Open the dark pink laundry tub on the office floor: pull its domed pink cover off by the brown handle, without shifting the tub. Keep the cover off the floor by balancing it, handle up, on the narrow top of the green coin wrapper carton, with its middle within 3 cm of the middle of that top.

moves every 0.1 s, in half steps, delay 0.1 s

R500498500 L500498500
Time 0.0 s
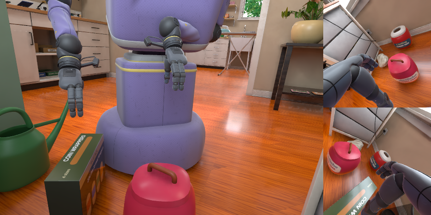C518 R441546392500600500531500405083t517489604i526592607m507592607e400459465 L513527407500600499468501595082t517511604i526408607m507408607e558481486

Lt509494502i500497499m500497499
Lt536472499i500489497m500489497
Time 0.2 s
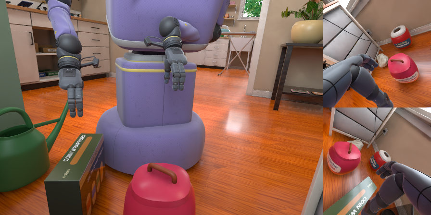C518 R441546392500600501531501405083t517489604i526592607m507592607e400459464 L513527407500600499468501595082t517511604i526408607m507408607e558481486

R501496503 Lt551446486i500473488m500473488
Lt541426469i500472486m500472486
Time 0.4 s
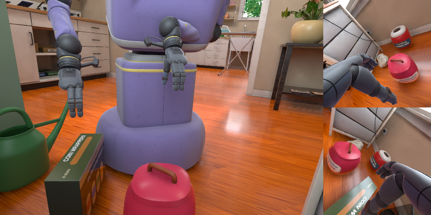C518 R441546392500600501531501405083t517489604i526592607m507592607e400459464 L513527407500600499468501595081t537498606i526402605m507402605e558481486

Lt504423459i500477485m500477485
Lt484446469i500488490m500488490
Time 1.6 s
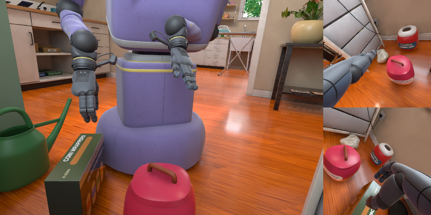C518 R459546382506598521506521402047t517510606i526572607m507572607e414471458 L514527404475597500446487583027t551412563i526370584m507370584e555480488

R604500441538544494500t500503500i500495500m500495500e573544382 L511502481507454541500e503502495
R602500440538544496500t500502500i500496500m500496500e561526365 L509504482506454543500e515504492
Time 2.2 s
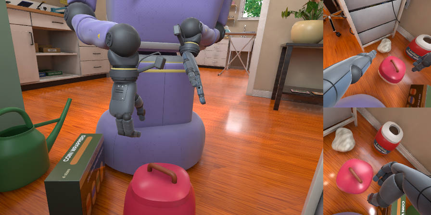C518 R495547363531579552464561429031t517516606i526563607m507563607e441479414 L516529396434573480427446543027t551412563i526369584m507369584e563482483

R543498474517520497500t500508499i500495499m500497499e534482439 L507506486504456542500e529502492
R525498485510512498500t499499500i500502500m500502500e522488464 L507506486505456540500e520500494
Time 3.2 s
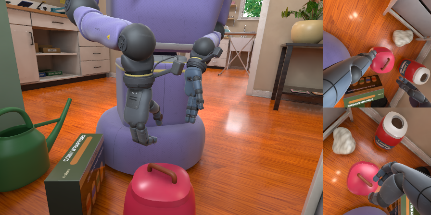C518 R501547359538574556458567439029t516518605i526563606m507563606e446477405 L519533387435524428476403490027t551412563i526369584m507369584e562481486

L500502496502480519500
L501500498502488510500
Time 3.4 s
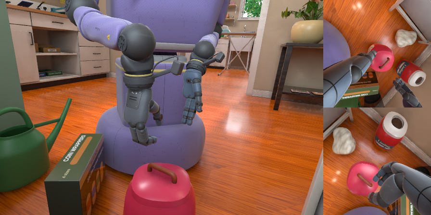C518 R501547359538574556458567438029t516518605i526563606m507563606e446477405 L519534385442518421488402487027t551412563i526369584m507369584e558481487

hold
L500498500
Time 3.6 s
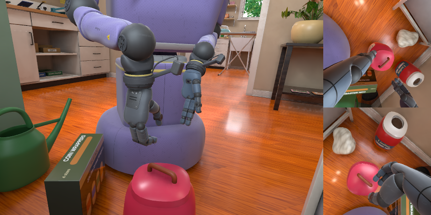C518 R501547359538574556459567438029t516518605i526563606m507563606e446477405 L519534385443518420490402486027t551412563i526369584m507369584e558481487

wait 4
L499494502
R500494500
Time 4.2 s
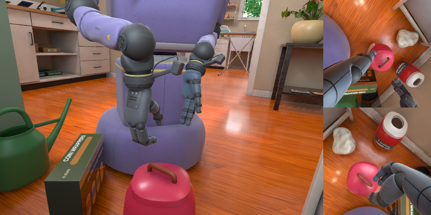C518 R501547359538574556459567438029t516518605i526563606m507563606e446477405 L519534385443518420490402486027t551412563i526369584m507369584e558481487

hold
hold
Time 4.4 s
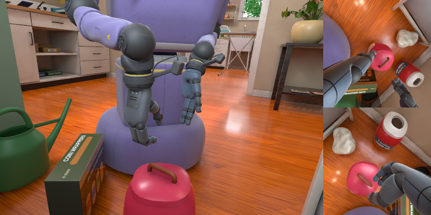C518 R501547359538574556459567438029t516518605i526563606m507563606e446477405 L519534385443518420489402486027t551412563i526369584m507369584e558481487

R499498502
R499504502e507508503 L502504501e509506495
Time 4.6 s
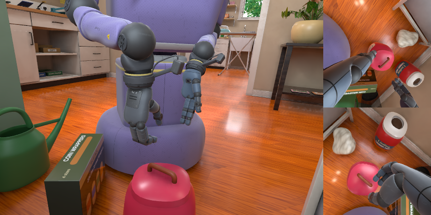C518 R501547359538574556459567438029t516518605i526563606m507563606e446477405 L519534385443518420489402486027t551412563i526369584m507369584e558481487

R500520504e515526510 L501520503e510520494
R500538504502500501500e520544514 L501536503502500501500e505532494
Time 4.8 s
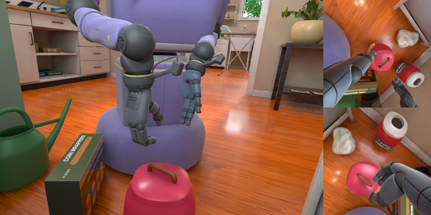C518 R501549359538574556458567439029t516518605i526563606m507563606e447479407 L519536385443518420489402486027t551412563i526369584m507369584e559482487

R499548502e523552513 L499546502e503538495
R499548502e523552513 L500548500e502540492
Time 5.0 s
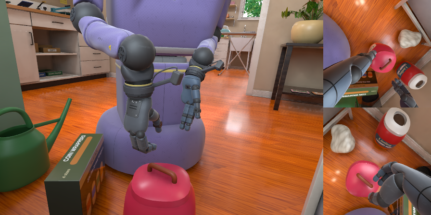C518 R501555360537574556458568439029t516518605i526563606m507563606e449485408 L519542385443518420490402485027t551412563i526369584m507369584e559487486

R502538501e519550511 L499540502e502538496
R501530498e516550512 L500532500e501538498
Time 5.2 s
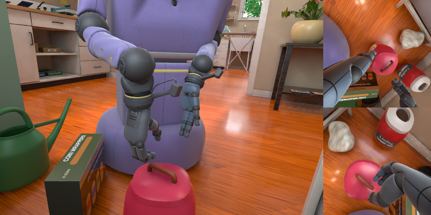C518 R501559360537574556458568439029t516518605i526563606m507563606e450488409 L519546385443518420490402485027t551412563i526369584m507369584e559489486

R499518497497500501500e515546514 L501518498498500499500e500534500
R501502498e516524512
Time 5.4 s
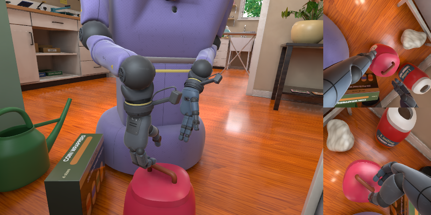C518 R501563359537574556458567439029t516518605i526563606m507563606e453497412 L519550385443518420490402485027t551412563i526369584m507369584e559495486

hold
hold
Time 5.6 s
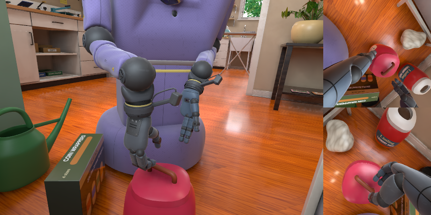C518 R501562359537574555458567438029t516518605i526563606m507563606e454497413 L519549385443518420490402485027t551412563i526369584m507369584e559495486

hold
L500498500
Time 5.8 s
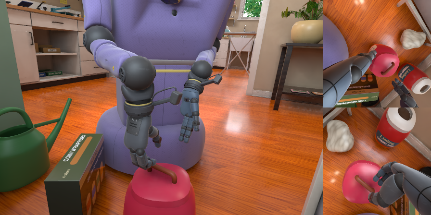C518 R501563359537574556458567438029t516518605i526563606m507563606e454497413 L519549385443518420490402485027t551412563i526369584m507369584e559495486

R502502501 L499502497
R511518501e501498485 L496516489
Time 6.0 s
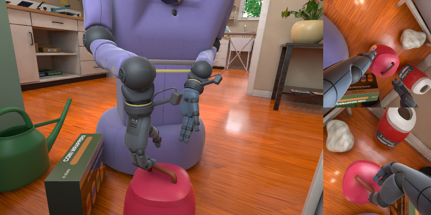C518 R501563359537574556458567438029t516518605i526563606m507563606e454497412 L519549385443518420490402485027t551412563i526369584m507369584e559495486

R517532502e498494472 L493534479499498502500
R518542504499500497500e500492469 L489552468e510512443
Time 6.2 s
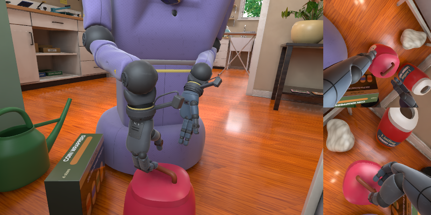C518 R503567359537574556458567438029t516518605i526563606m507563606e454497410 L518553382443517420490402486027t551412563i526369584m507369584e558496482

R516544508e507494477 L488560465498496499500e520512427
R513536511 L489558472e516510430
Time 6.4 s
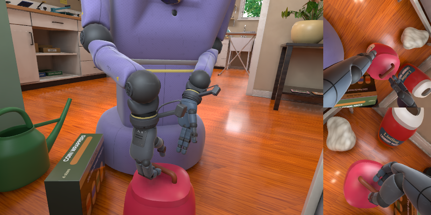C518 R505572360538574555459567438029t516518605i526563606m507563606e454496407 L517560378444517419490401486027t551412563i526369584m507369584e560497475

R511524510 L490548480500498500500e506504441
R507518508 L493534488e502500454
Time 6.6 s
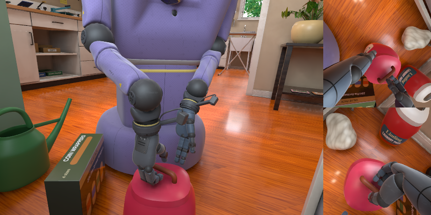C518 R506575361538574555459567438029t516518605i526563606m507563606e456496407 L516566376445517418490401486027t551412563i526369584m507369584e561498468

R505514509 L495520493e501500470
L497508496
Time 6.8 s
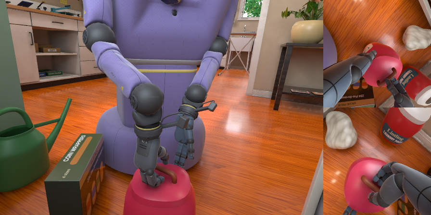C518 R507577361538574555459567438029t516518605i526562606m507562606e456495407 L516569375445517418490401486027t551412563i526369584m507369584e561498466

R502502505
Ri500502501m500502501
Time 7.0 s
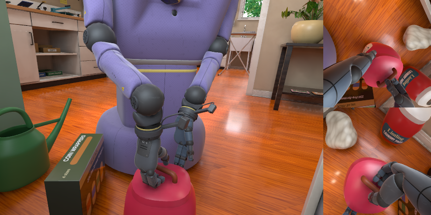C518 R507577361538575555459567438028t516518605i526561606m507561606e457496407 L516569375445517418490401486027t551412563i526369584m507369584e561498465

hold
R501500507i500503501m500503501
R504498511
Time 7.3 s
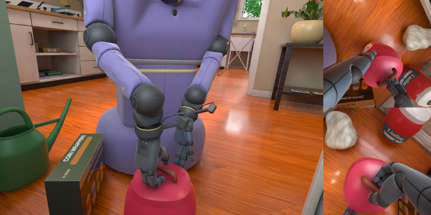C518 R507577361538575555459567438028t516518605i526561606m507561606e457496407 L516569375445517418490401486027t551412563i526369584m507369584e561498465

R506496514503500499500i500504501m500504501 L498496499
R507498517 Le508500488
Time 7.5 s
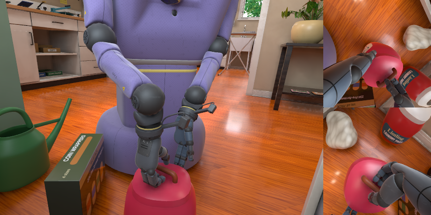C518 R508577362538575555459567438029t516518605i526562606m507562606e457496407 L516569375445517418490401486027t551412563i526369584m507369584e561498465

R507498517503500499500i500503501m500503501 L498498499
R507500517 L498498499
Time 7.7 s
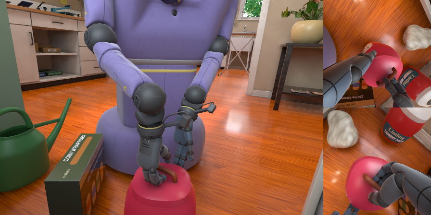C518 R509576364538574556459567438030t516518605i526563606m507563606e457496408 L515569374445517418490401486027t551412563i526369583m507369583e562498464

R506500514
R504500511i500502501m500502501
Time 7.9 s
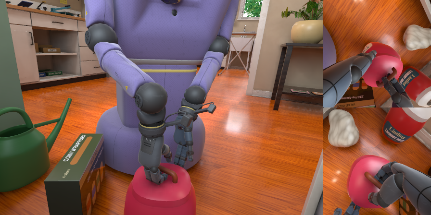C518 R509576364538574556459567438030t516518605i526563606m507563606e457496408 L515569374445517418490402486027t551412563i526369583m507369583e562498464

R502500510503500499500t500501500i500500501m500501500
R499500506506500496500t501509498i500494498m500497499
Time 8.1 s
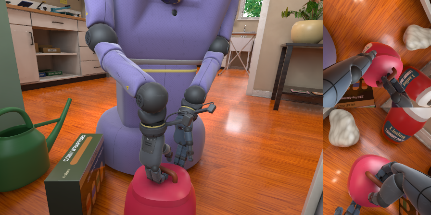C518 R510576365538574556459568439030t516518605i526563607m507563607e457496409 L515569374445517418490402486027t551412563i526369583m507369583e562498464

R497500501510500494500t502519495i500486496m500493498 Li500501500
R496500498510500494500t503531488i500478491m500488496
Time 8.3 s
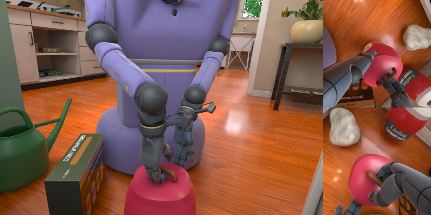C518 R510577365539572558460570440024t517522605i526562606m507562606e457496409 L515569374445517418490402486027t551412563i526369583m507369583e562498464

R497498496508500493500t503528488i500478491m500489497 Lm500501501
R497496496508500493500t503523488i500479490m500491497 Li500502501
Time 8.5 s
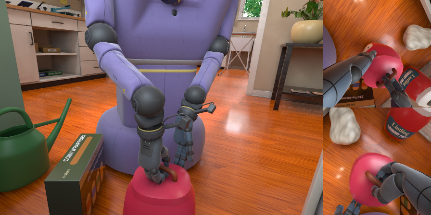C518 R509577365541568560462573443002t518537600i526554604m507554604e458495407 L515569374445517418490402486027t551412563i526369583m507369583e562498464

R497494496509500495500t503520489i500480489m500492497 Li500501501m500501501
R497492496509500495500t503521487i500477487m500488496 Li500501501
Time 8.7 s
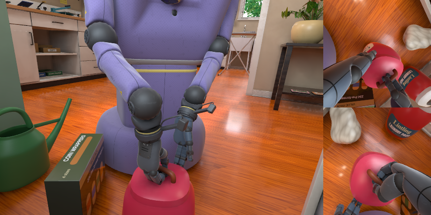C518 R509577365543565563464576446000t519541599i526552603m507552603e458495405 L515569374445517418490401486026t551412563i526370584m507370584e562498464

R499492497507500495500t503520488i500477488
R498490499508500493500t502517491i500479490m500489497
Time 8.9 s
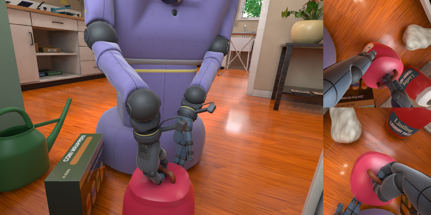C518 R509577365544563564465578448000t519541600i526552604m507552604e458495404 L515569374445517418490402486026t551412563i526370584m507370584e562498464

R500488500510500494500t501514493i500483492m500492498 Li500500501
R502488501510500494500t500508496i500487494m500494498
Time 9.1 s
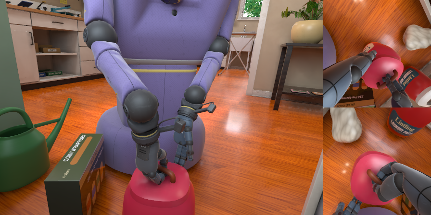C518 R508576364545560567467580450000t518540601i526552605m507552605e458494403 L515569374445518418490402486025t551412563i526371585m507371585e562498464

R502486501510498494500t500503499i500490496m500496499 Li500501501
R501486503510498494500t499498501i500493497m500497499 Li500500501
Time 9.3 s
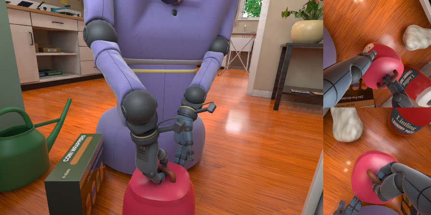C518 R509575364546557568469582453000t518540601i526554606m507554606e458494402 L515569374445518418490402486025t551412563i526371585m507371585e562498464

R501486503510500494500t499494502i500494498m500498499
R501488503510500494500t499492503i500495498
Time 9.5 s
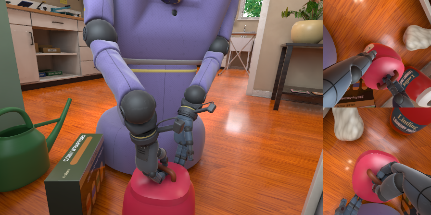C518 R509575364546555570470584454002t518538602i526556607m507556607e459494401 L515569374445518418490402485025t551412563i526371585m507371585e562498464

R499488502508500493500t499489503i500497499m500497499 Li500500499
Rt499492503i500495499m500495499
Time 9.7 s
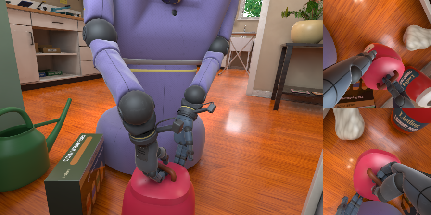C518 R509574364547552571471585457009t517534603i526559608m507559608e459493401 L515569374445518418490402485025t551412563i526371585m507371585e562498464

Ri500492498m500492498
Ri500490497m500490497 L500498500
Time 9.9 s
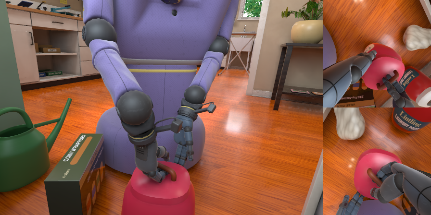C518 R509573365548551571472586457016t517528605i526560608m507560608e458493400 L515569374445518418490402485026t551412563i526371585m507371585e562498464

Rt500499500i500489497m500489497
R500494500503500499500i500488496m500488496
R499492502506500496500i500488496m500488496
